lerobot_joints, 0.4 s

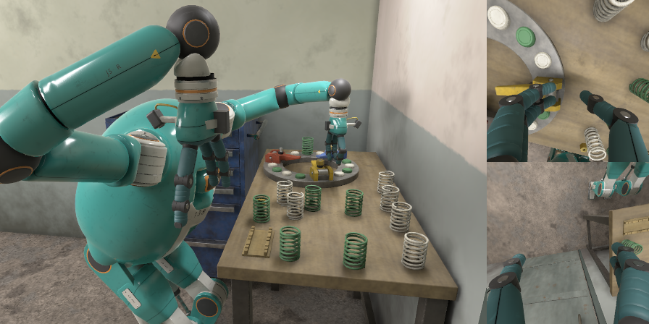R joints 109 120 -44 113 124 -115 -58, 328 -418 1069, 0 0 -100, 0 100 0, 126, tips 0 -75 146, 12 74 147, -12 74 147. L joints 99 89 -53 107 -80 99 -20, 490 326 913, 1 0 -100, 43 -91 0, 36, tips 0 27 145, 12 -26 146, -12 -26 147. Torso joints 352. Base. Camera 544 -878 1287, -29 90 -31, 95 30 -2
{"right_j1.pos": 108.8, "right_j2.pos": 120.0, "right_j3.pos": -44.1, "right_j4.pos": 113.2, "right_j5.pos": 124.0, "right_j6.pos": -115.1, "right_j7.pos": -57.7, "right_grip.pos": 100, "right_thumb_x.pos": 0.0, "right_thumb_y.pos": -74.9, "right_thumb_z.pos": 145.6, "right_index_x.pos": 11.5, "right_index_y.pos": 73.6, "right_index_z.pos": 146.7, "right_middle_x.pos": -11.5, "right_middle_y.pos": 73.6, "right_middle_z.pos": 146.7, "left_j1.pos": 99.0, "left_j2.pos": 88.7, "left_j3.pos": -53.4, "left_j4.pos": 106.9, "left_j5.pos": -79.5, "left_j6.pos": 98.8, "left_j7.pos": -20.4, "left_grip.pos": 28, "left_thumb_x.pos": 0.0, "left_thumb_y.pos": 27.0, "left_thumb_z.pos": 145.1, "left_index_x.pos": 11.5, "left_index_y.pos": -25.8, "left_index_z.pos": 146.3, "left_middle_x.pos": -11.5, "left_middle_y.pos": -25.6, "left_middle_z.pos": 146.7, "t1.pos": 352.4, "forward.pos": 0.0, "left.pos": 0.0, "turn_left.pos": 0.0}

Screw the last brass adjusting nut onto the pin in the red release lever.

{"right_j1.pos": 108.8, "right_j2.pos": 120.1, "right_j3.pos": -44.1, "right_j4.pos": 113.2, "right_j5.pos": 124.0, "right_j6.pos": -115.1, "right_j7.pos": -57.7, "right_grip.pos": 100, "right_thumb_x.pos": 0.0, "right_thumb_y.pos": -74.9, "right_thumb_z.pos": 145.6, "right_index_x.pos": 11.5, "right_index_y.pos": 73.6, "right_index_z.pos": 146.8, "right_middle_x.pos": -11.5, "right_middle_y.pos": 73.6, "right_middle_z.pos": 146.8, "left_j1.pos": 107.9, "left_j2.pos": 81.9, "left_j3.pos": -53.7, "left_j4.pos": 121.4, "left_j5.pos": -73.2, "left_j6.pos": 101.3, "left_j7.pos": 11.0, "left_grip.pos": 28, "left_thumb_x.pos": 0.0, "left_thumb_y.pos": 27.1, "left_thumb_z.pos": 145.1, "left_index_x.pos": 11.5, "left_index_y.pos": -26.0, "left_index_z.pos": 146.2, "left_middle_x.pos": -11.5, "left_middle_y.pos": -25.5, "left_middle_z.pos": 146.6, "t1.pos": 352.4, "forward.pos": -0.2, "left.pos": 0.0, "turn_left.pos": 0.0}
